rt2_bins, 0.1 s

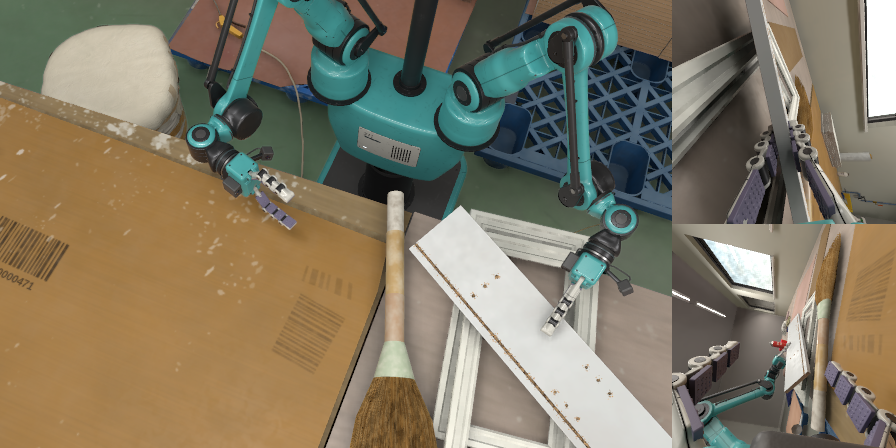R 530 -83 175, 30 95 -1, 0 0 -100, 116. L 523 485 89, 91 -22 -34, 31 -17 94, 15. Camera 1029 192 1320, -40 -14 -90, -38 92 2

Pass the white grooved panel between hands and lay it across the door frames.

0 128 128 128 128 128 128 0 128 128 127 128 128 128 188
